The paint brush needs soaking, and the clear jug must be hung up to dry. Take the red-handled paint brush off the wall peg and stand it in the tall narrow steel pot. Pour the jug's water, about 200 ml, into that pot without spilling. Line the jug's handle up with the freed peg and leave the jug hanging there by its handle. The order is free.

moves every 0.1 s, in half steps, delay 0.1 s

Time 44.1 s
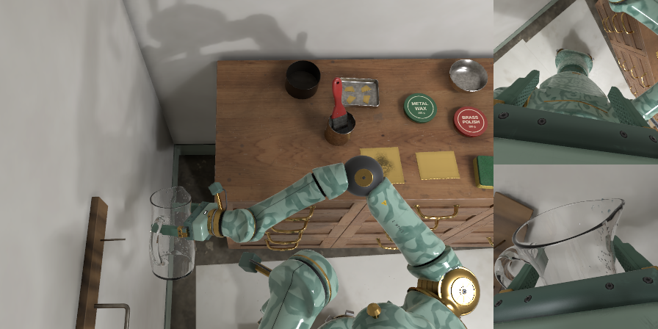C568 R445779329405527516530566569102e563742344 L518714273500600499568501574110e496693214

hold
hold
hold
hold
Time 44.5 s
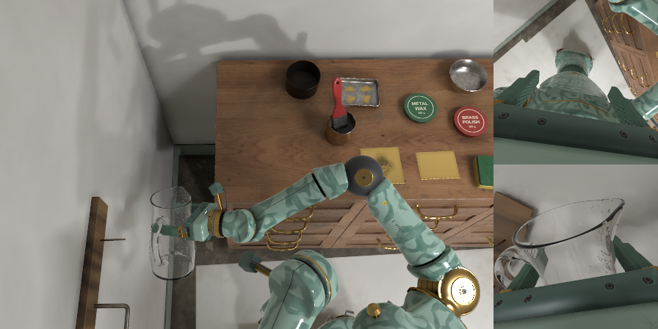C568 R445779329405527516530566569102e563742344 L518714273500600499568501574110e496693214

R502494498498500500500
hold
hold
hold
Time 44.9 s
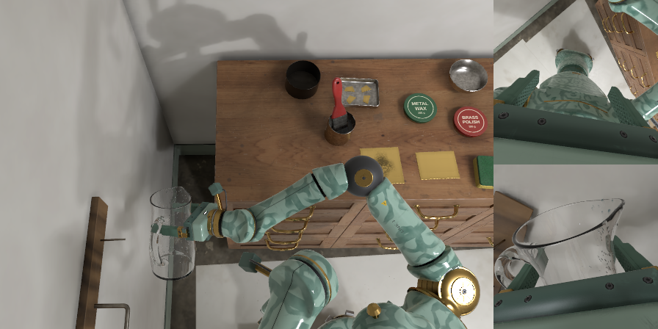C568 R445779329405527516531565569102e563742343 L518714273500600499568501574110e496693214

hold
hold
hold
hold
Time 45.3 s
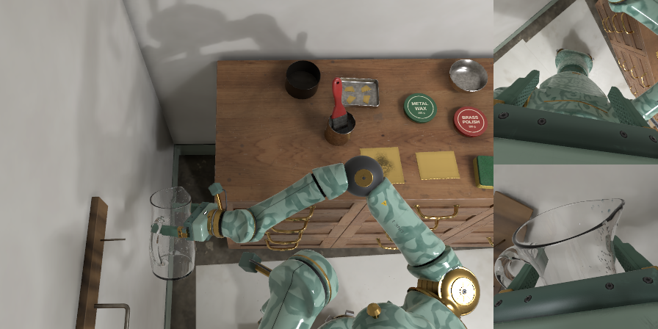C568 R445779329405527516531565569102e563742343 L518714273500600499568501574110e496693214

hold
hold
hold
hold
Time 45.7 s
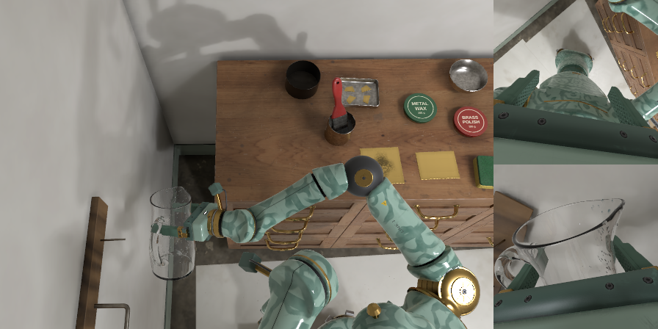C568 R445779329405527516531565569102e563742343 L518714273500600499568501574110e496693214

hold
hold
hold
R493480493
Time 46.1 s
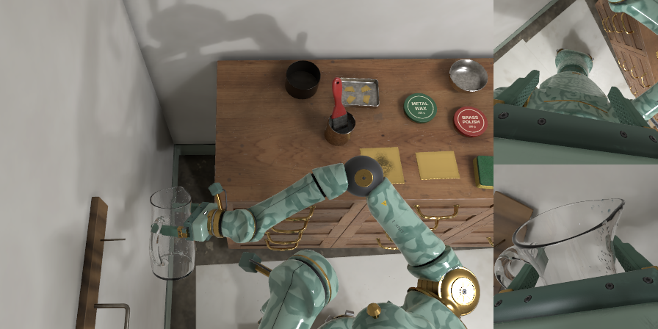C568 R445779329405527516531565569102e563742343 L518714273500600499568501574110e496693214

R480464487
R466448479
R460442476496502503500
R456448479
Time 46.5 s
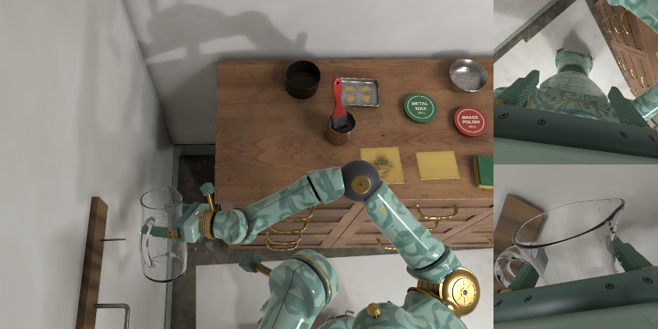C568 R440772326405527517531565569102e559738339 L518714273500600499568501574110e496693214

R459466486
R462482492
R465494496
R467500497496500501500
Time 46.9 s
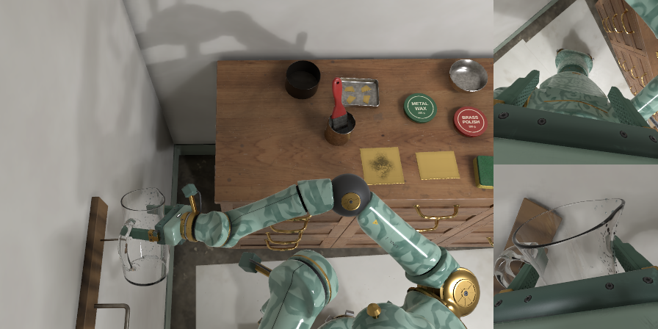C568 R430767324405526517531566569102e553735330 L518714273500600499568501574110e496693214

R469502499
R478506500
R488510498
R498512498
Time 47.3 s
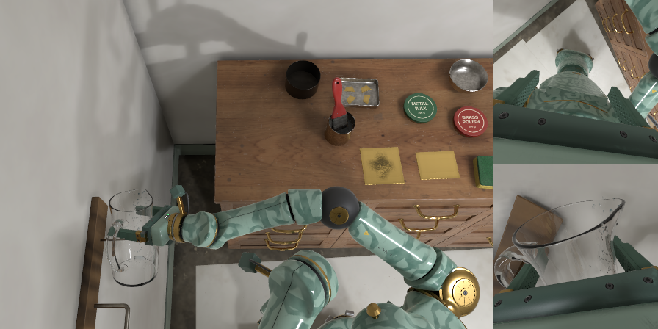C568 R424768323405526517531566568102e547738324 L518714273500600499568501574110e496693214

R504512497
hold
R504500497
hold
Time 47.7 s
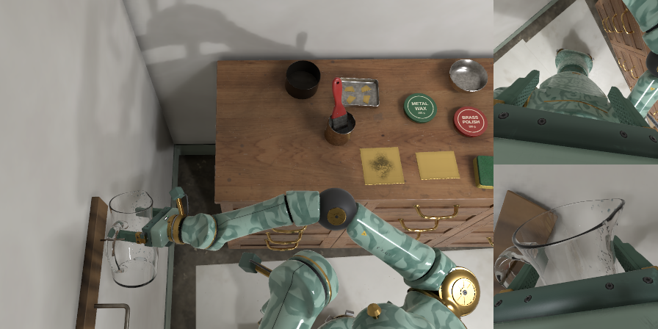C568 R424771323405526517531567568102e546740324 L518714273500600499568501574110e496693214

hold
hold
hold
hold
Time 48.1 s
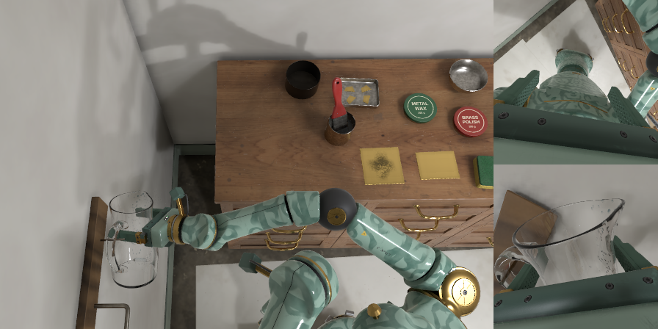C568 R424771323405526517531567568102e546740324 L518714273500600499568501574110e496693214

hold
hold
hold
hold
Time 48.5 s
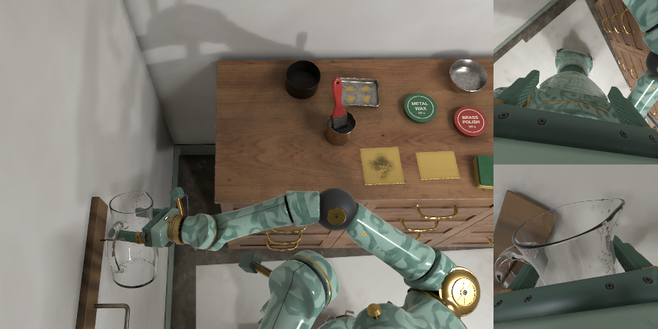C568 R424771323405526517531567568102e546740324 L518714273500600499568501574110e496693214

hold
hold
R500498498504498499510
R500496498
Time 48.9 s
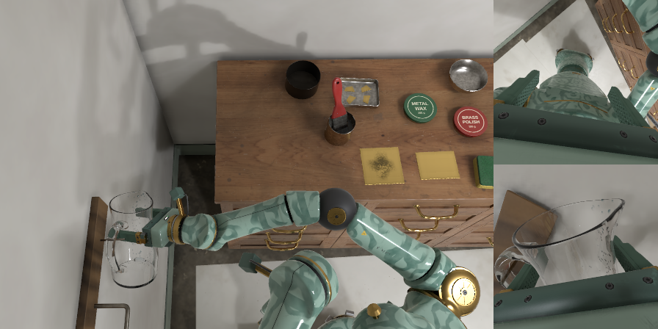C568 R424771323405526517531567568104e546741324 L518714273500600499568501574110e496693214

R499496496500500500500
hold
R502498500
R502498500
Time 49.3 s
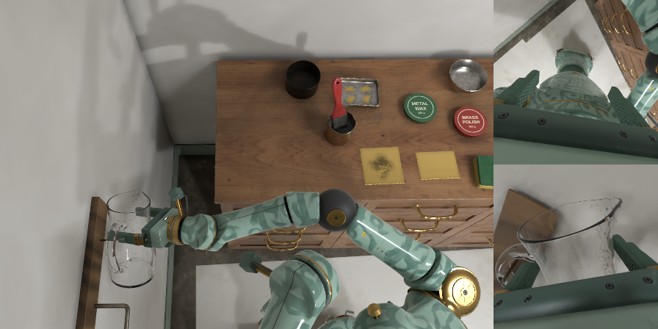C568 R423770323405526517531566568110e546740323 L518714273500600499568501574110e496693214

hold
hold
hold
hold
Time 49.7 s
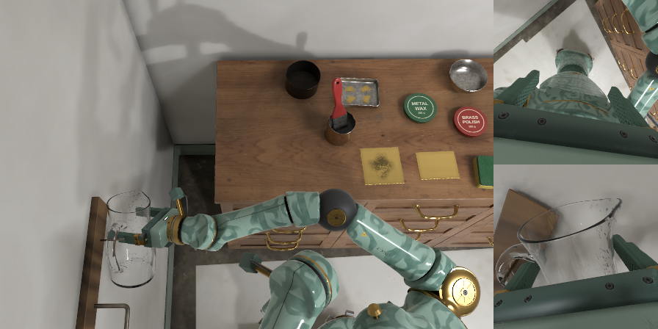C568 R423770323405526517531566568110e546740323 L518714273500600499568501574110e496693214

hold
R502500502
hold
hold
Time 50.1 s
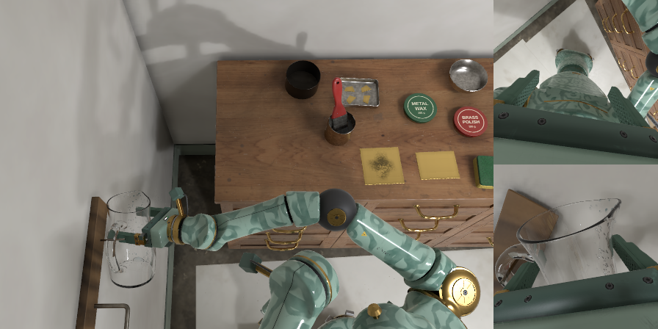C568 R424771323405526517531566568110e546740323 L518713273500600499568501574110e496693214

hold
hold
hold
hold
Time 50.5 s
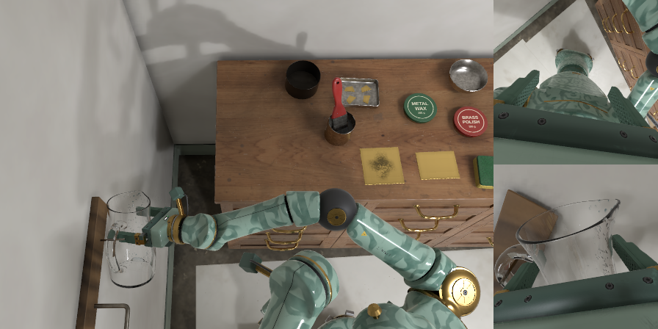C568 R424771323405526517531566568110e546740323 L518713273500600499568501574110e496693214

hold
hold
hold
hold
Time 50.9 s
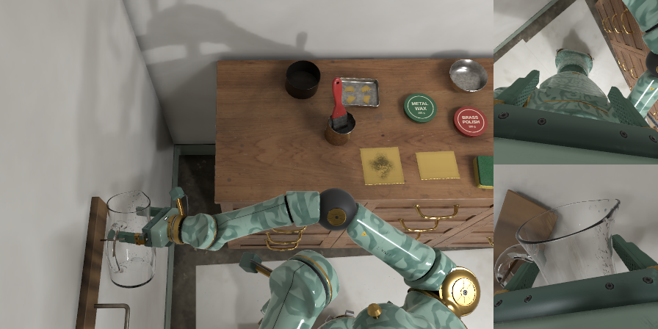C568 R424771323405526517531566568110e546740323 L518714273500600499568501574110e496693214

hold
hold
hold
hold
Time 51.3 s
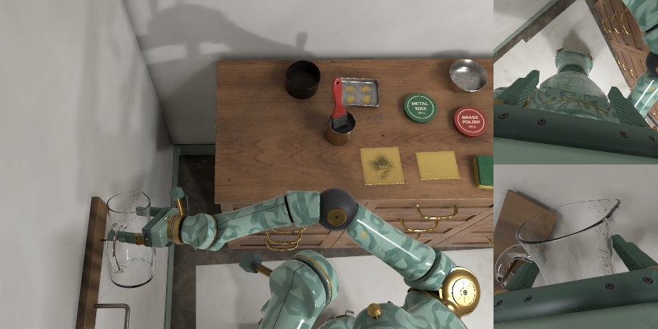C568 R424771323405526517531566568110e546740323 L518714273500600499568501574110e496693214

hold
hold
hold
hold
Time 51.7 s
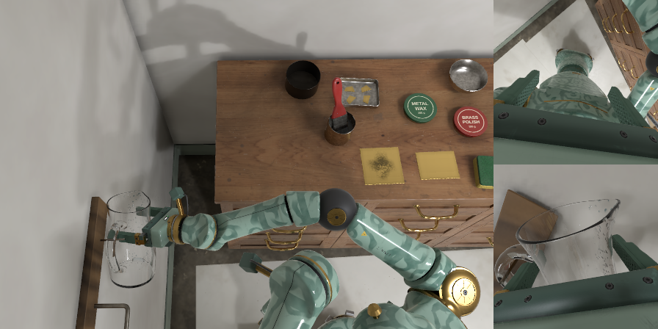C568 R424771323405526517531566568110e546740323 L518713273500600499568501574110e496693214

hold
hold
hold
hold
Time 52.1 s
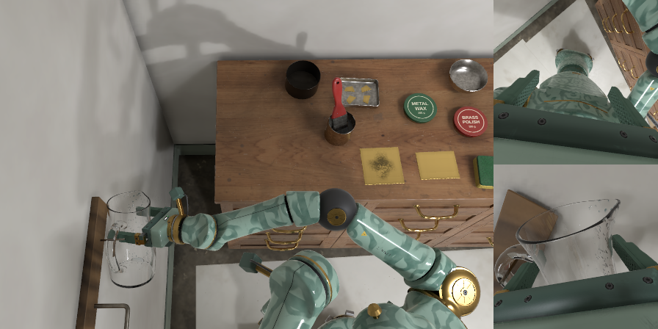C568 R424771323405526517531566568110e546740323 L518713273500600499568501574110e496693214

hold
hold
R515494495
R531490491
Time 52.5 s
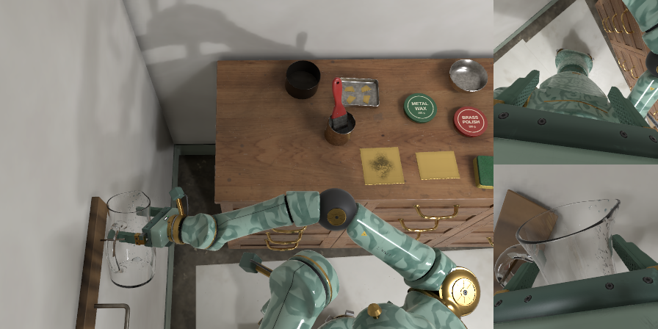C568 R424771323405526517531566568110e546740323 L518714273500600499568501574110e496693214

R541486491
R545486491
R549484488
R557482487
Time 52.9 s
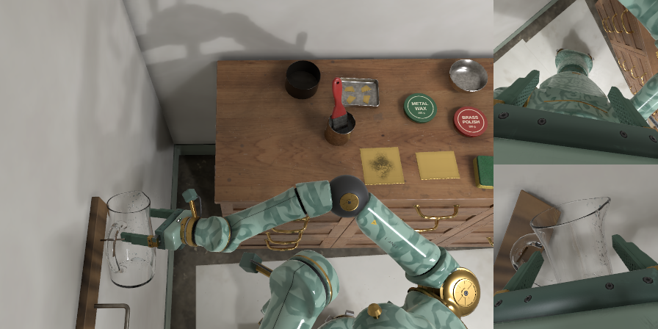C568 R433768321405526517531566568110e552737330 L518714273500600499568501574110e496693214

R569478487
R577478485
R565482487
R543488491
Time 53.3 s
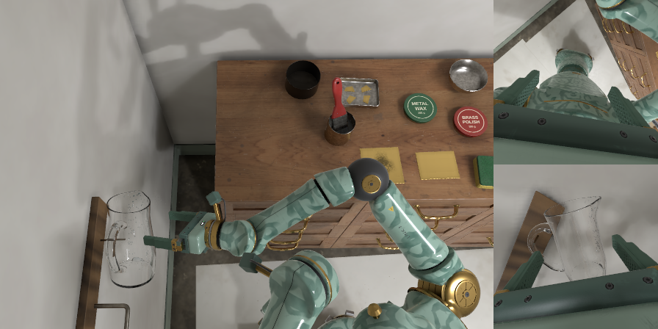C568 R447764318405526517530566568110e562731337 L518713273500600499568501574110e496693214

R519494495
hold
hold
R502500500
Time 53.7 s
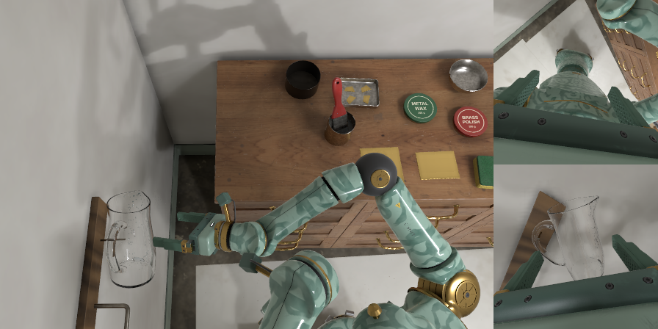C568 R451763318405526517531566568110e566728340 L518713273500600499568501574110e496693214

hold
hold
hold
hold
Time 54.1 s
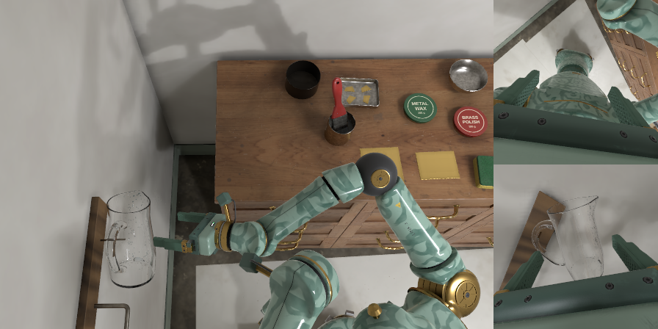C568 R451763318405526517531566568110e566728340 L518713273500600499568501574110e496693214

hold
hold
hold
hold
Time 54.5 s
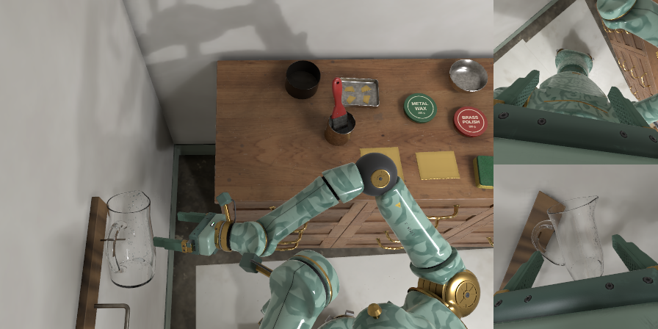C568 R451763318405526517531566568110e566728340 L518713273500600499568501574110e496693214

hold
hold
hold
hold
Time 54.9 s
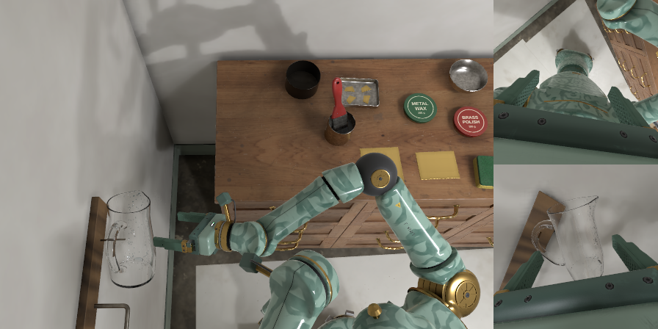C568 R451763318405526517531566568110e566728340 L518713273500600499568501574110e496693214

hold
hold
hold
hold
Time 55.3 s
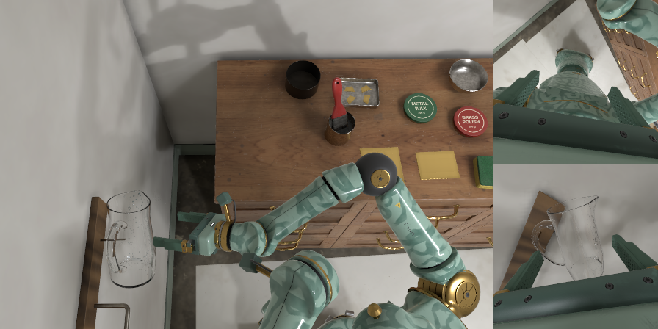C568 R451763318405526517531566568110e566728340 L518713273500600499568501574110e496693214

hold
hold
hold
hold
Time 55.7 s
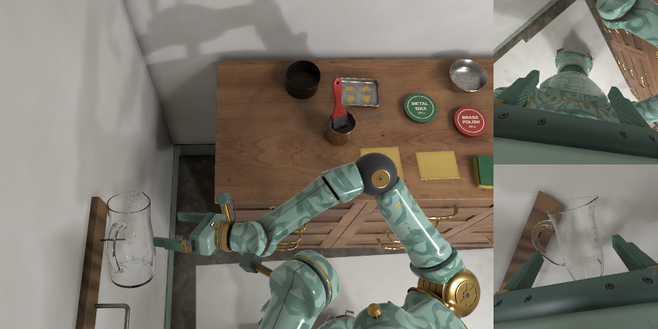C568 R451763318405526517531566568110e566728340 L518713273500600499568501574110e496693214

hold
hold
hold
hold
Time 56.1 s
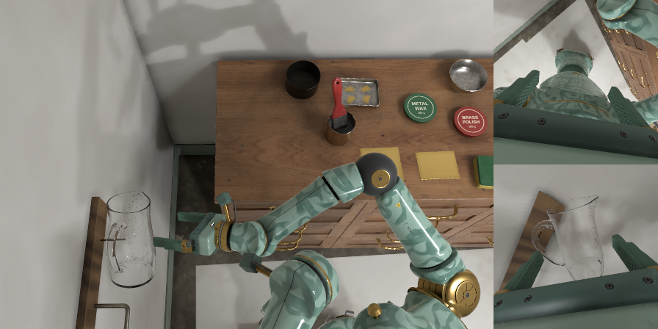C568 R451763318405526517531566568110e566728340 L518713273500600499568501574110e496693214

hold
hold
hold
hold
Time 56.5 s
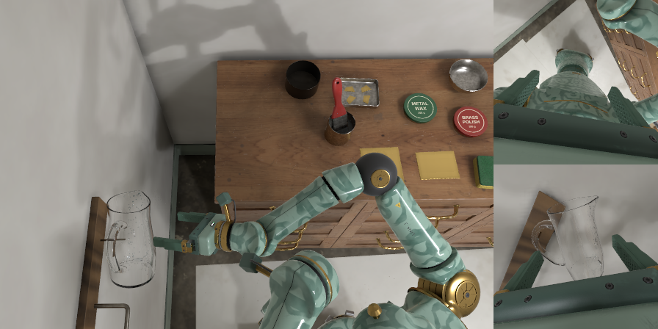C568 R451763318405526517531566568110e566728340 L518713273500600499568501574110e496693214

hold
hold
hold
hold
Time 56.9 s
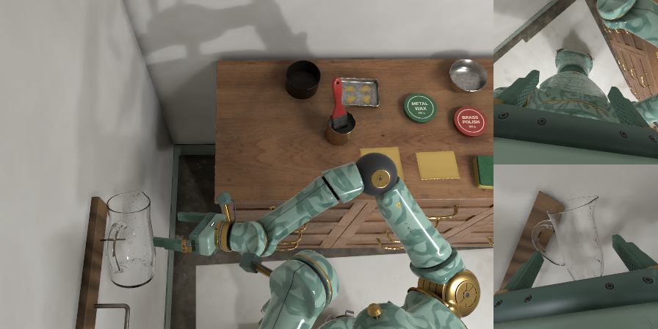C568 R451763318405526517531566568110e566728340 L518713273500600499568501574110e496693214

hold
hold
hold
hold
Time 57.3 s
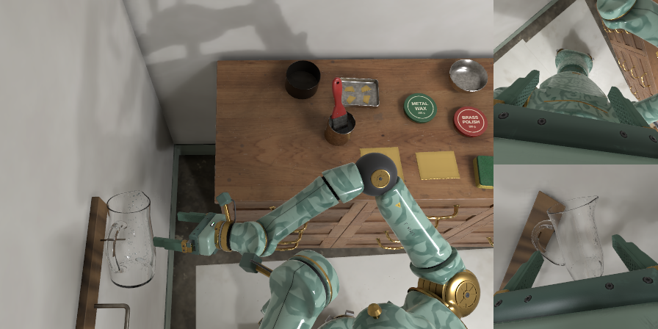C568 R451763318405526517531566568110e566728340 L518713273500600499568501574110e496693214

hold
hold
hold
hold
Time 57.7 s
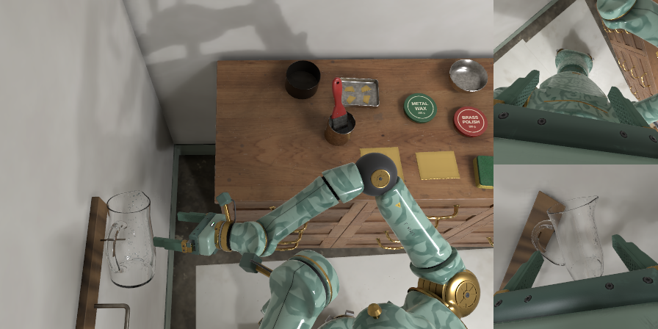C568 R451763318405526517531566568110e566728340 L518713273500600499568501574110e496693214

hold
hold
hold
hold
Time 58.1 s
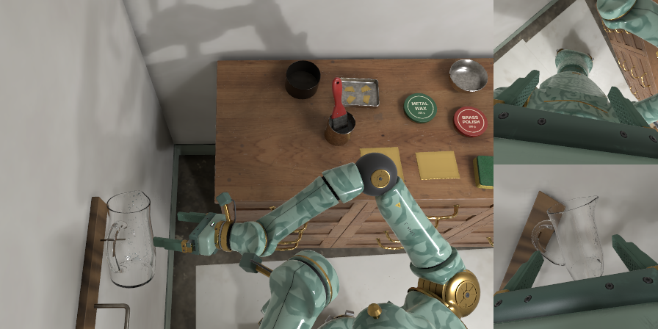C568 R451763318405526517531566568110e566728340 L518713273500600499568501574110e496693214

hold
hold
hold
hold
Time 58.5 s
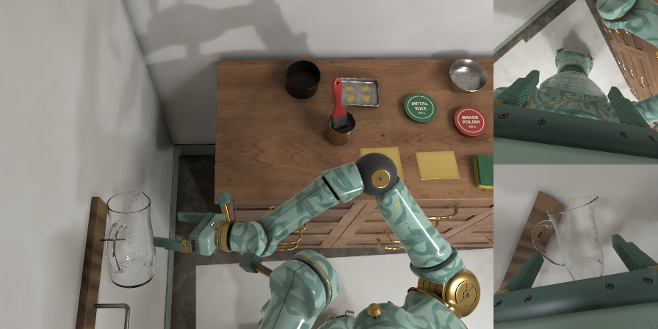C568 R451763318405526517531566568110e566728340 L518713273500600499568501574110e496693214

hold
hold
hold
hold
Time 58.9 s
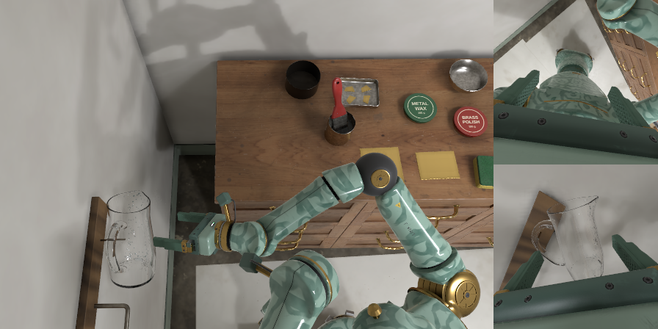C568 R451763318405526517531566568110e566728340 L518713273500600499568501574110e496693214

done
